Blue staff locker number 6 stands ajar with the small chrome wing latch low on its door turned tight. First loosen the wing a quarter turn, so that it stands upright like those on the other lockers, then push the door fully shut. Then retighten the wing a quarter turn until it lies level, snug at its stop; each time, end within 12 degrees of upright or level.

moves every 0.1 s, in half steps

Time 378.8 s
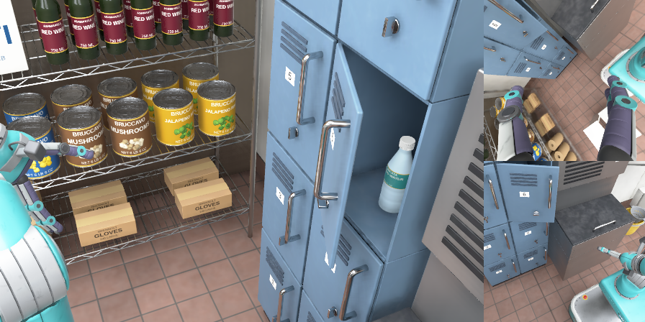C537 R439627399561577519473543414106t500437622i510562623m490562623e444609343

Rt500501500i500499500m500499500
R505504507495500498500t500509500i500491500m500491500
R510508518487498494500t500512500i500488500m500488500
R519514529479496488500t500511500i500489500m500489500
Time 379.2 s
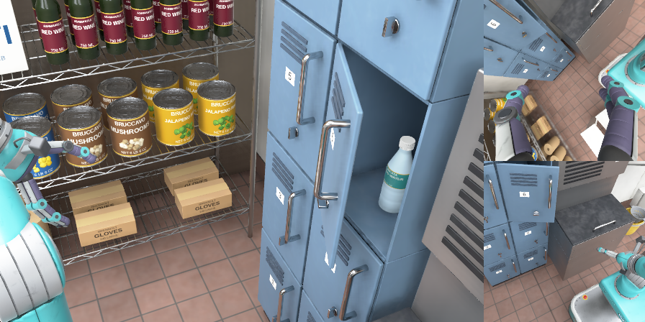C537 R441629401563576515475538411092t500446623i510552624m490552624e443609344

R526520537473494484500t500508499i500490499m500490499
R532526542469494483500t500507499i500490499m500490499
R536528542467494486500t500506500i500489500m500489500
R539528544466492489500t500506500i500488500m500488500
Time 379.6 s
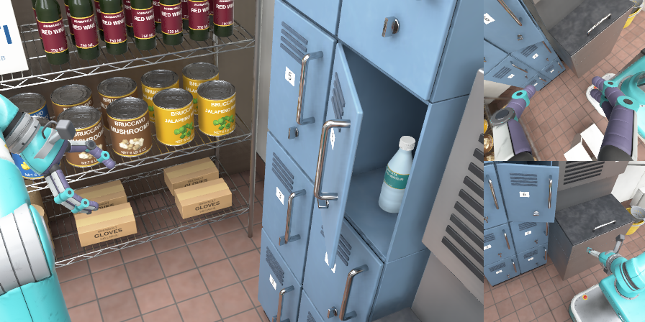C537 R448634410571570500482518403072t500454622i510541623m490541623e438610352

R541528545466492489500t500507500i500488500m500488500
R543530544466492489500t500508500i500488500m500488500
R546532545466492489500t500508500i500488500m500488500
R548534547467492490500t500508500i500489500m500489500
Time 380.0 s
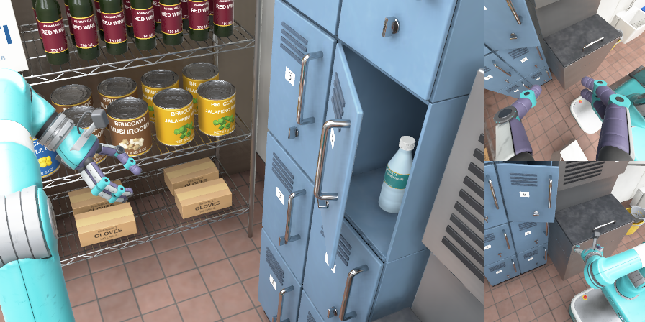C537 R458641419576563487488494401050t500463622i510527623m490527623e436612363

R548534547467490490500t500508500i500495500m500495500
R548536547467490490500t500511500i500495500m500495500
R549536548467490490500t500512500
R551538548467488490500t500504499i500495499m500495499
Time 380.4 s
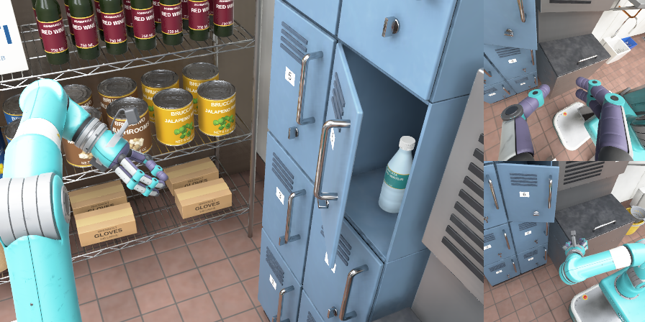C537 R469648429581554478494470405032t500475622i510521623m490521623e435616376

R551540548467488490500t500512496i500489497m500489497
R552542545467488490500t500504499i500497499m500497499
R552542545467488490500t500511497i500494498m500494498
R552542545467486490500t500498502i500506502m500506502
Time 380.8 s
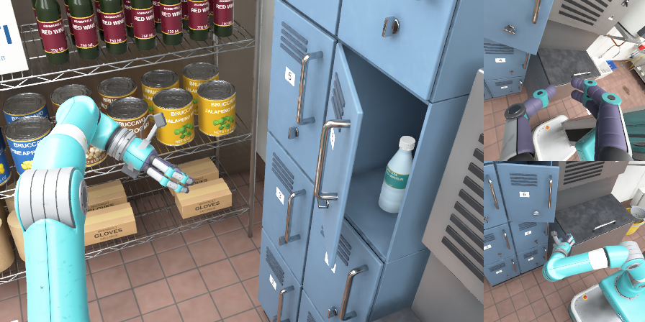C537 R480657439587542473499447415017t500483620i510515621m490515621e437623388

R553544543467486490500
R553544541468486492500
R555546540468486492500
R555546540468486492500i500501500m500501500
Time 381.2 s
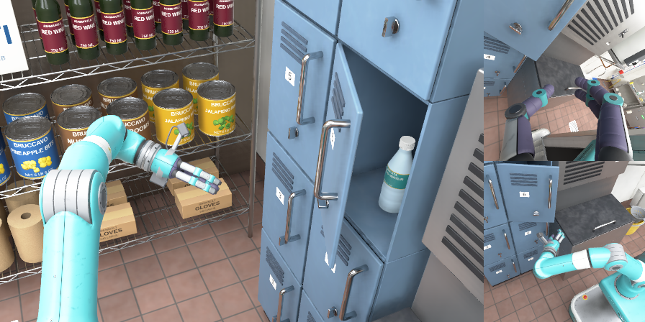C537 R492666447591530472502428431027t500479622i510521623m490521623e441632398

R556546539468486492500
R558546539468484492500
R558546537468484492500
R558546537468484492500
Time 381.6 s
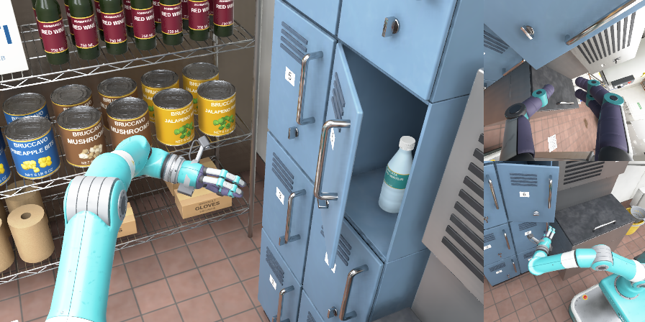C537 R504676455595518476504413451028t500479622i510521623m490521623e446642406

R558546537468484492500
R558546537468484492500
R557546535470484494500
R559546534470482494500
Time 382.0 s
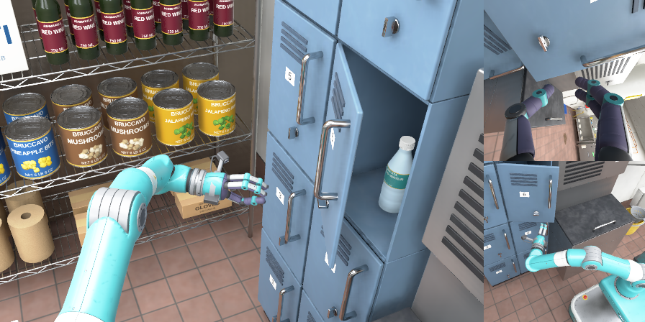C537 R517686463598509484504404473028t500479622i510521623m490521623e451653412

R556546533468482492500
R550542529470484494500
R543538525475486494500
R533530520479490495500
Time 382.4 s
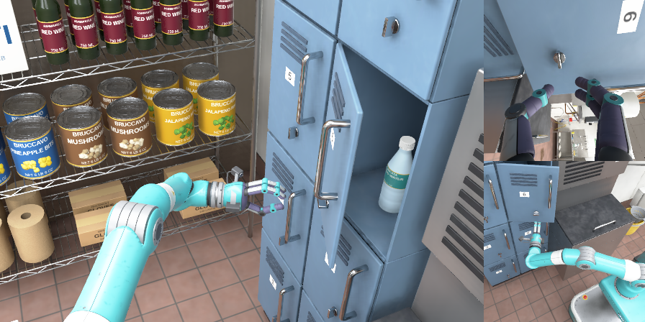C537 R527694469600502493501400494028t500479622i510521623m490521623e457664415

R524522513484492497500
R513514508491494499500
hold
R502500499
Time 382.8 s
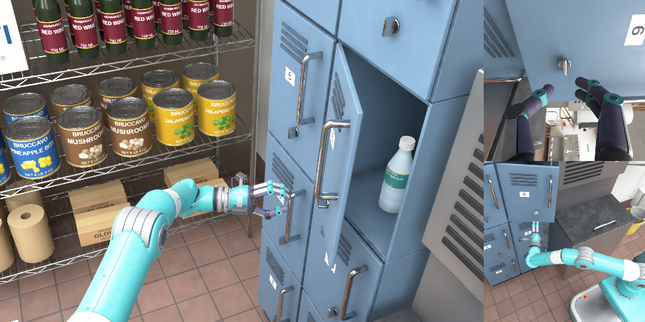C537 R530697471600500496500400500028t500479622i510521623m490521623e459667416

hold
Rt500501500i500499500m500499500
R515500501t500503499i500497499m500497499
R539498501t500508498i500494498m500494498
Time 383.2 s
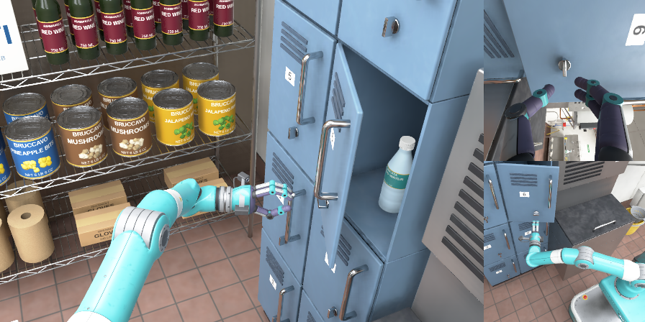C537 R532697471600500496500400500025t500480622i510519623m490519623e460668416

R559500500t500503499i500497499m500497499
R568500499t500507498i500495499m500495499
R561500500t500497501i500502501m500502501
R551498499
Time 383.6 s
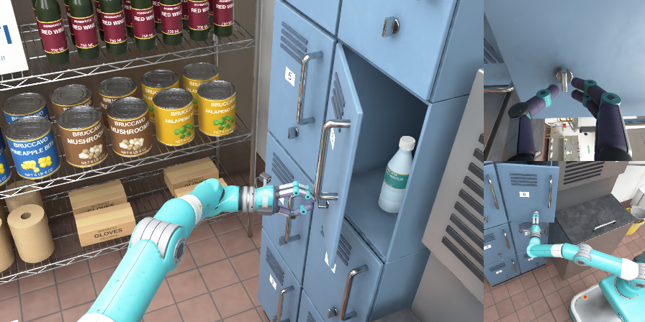C537 R545697470600501495501400500018t500484621i510516622m490516622e467674415

R538498499
R523500500
R513500500
hold
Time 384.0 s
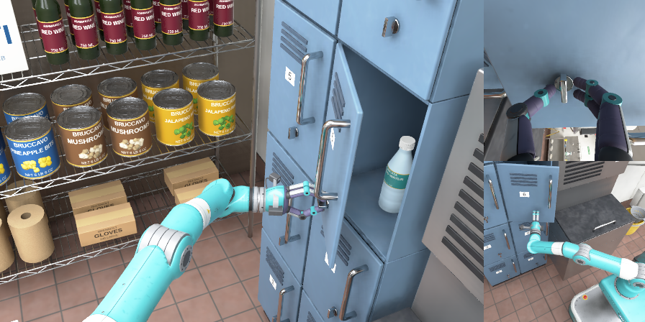C537 R550696470600500496500400500023t500481622i510518623m490518623e470678414

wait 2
Rt500504500i500496500m500496500
hold
Rt500504500i500496500m500496500
Rt500504500i500495500m500495500
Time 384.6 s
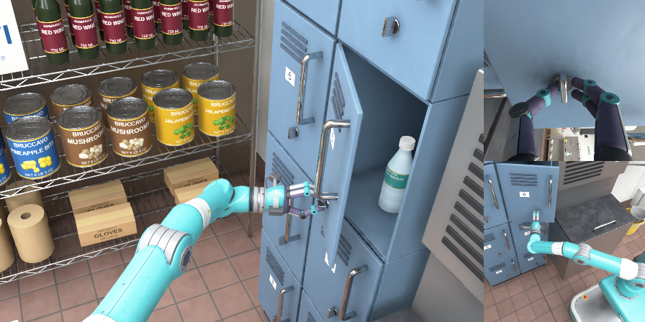C537 R550696470600500496500400500016t500485622i510515623m490515623e470677414

Rt500504500
Rt500504500i500495500m500495500
Rt500504500i500495500m500495500
Rt500504500i500495500m500495500
